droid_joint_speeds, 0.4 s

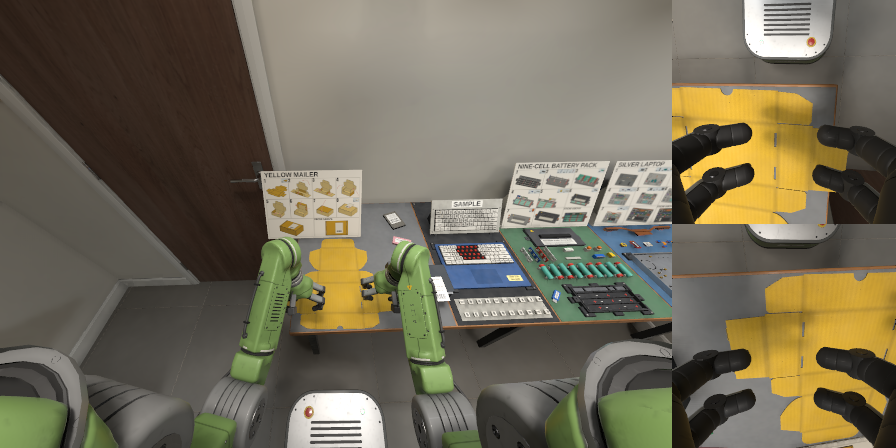R joints -3 -29 54 89 137 136 45, 420 -142 113, 11 13 -98, -2 99 13, 48, tips 18 -32 131, 18 32 130, -18 32 130, -18 -32 130. L joints -12 -22 50 87 117 163 33, 385 95 111, -10 -14 -98, -1 99 -14, 48, tips 18 32 131, 18 -32 131, -18 -32 131, -18 32 131. Torso joints 788. Base. Camera 106 3 813, 66 -1 -75, -1 -100 0

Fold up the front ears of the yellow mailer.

[0.00, 0.00, 0.00, 0.00, 0.00, 0.00, 0.00, 0.62, 0.000, 0.000, 0.000, 0.000, 0.000, 0.000, 0.000, 0.000, 0.000, 0.000, 0.000, 0.000, 0.00, 0.00, 0.00, 0.00, 0.00, 0.00, 0.00, 0.62, 0.000, 0.000, 0.000, 0.000, 0.000, 0.000, 0.000, 0.000, 0.000, 0.000, 0.000, 0.000, 0.000, -0.033, 0.034, -0.001]
